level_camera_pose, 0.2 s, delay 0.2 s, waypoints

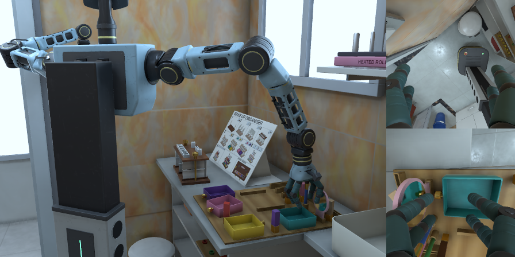R 369 480 1056, 13 99 4, -96 14 -26, 48, tips 18 -32 131, 19 32 131, -19 32 131, -19 -32 131. L -495 117 1587, 0 100 0, 93 0 -36, 112, tips 19 66 131, 19 -66 131, -19 -66 131, -19 66 131. Base. Camera 568, 0 21 98, 100 1 0
R592620514513599504404514474048t500500500i500500500m500500500r500500500 L376529647500600500593500464112t500500500i500500500m500500500r500500500 B500500500

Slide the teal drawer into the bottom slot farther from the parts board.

hold
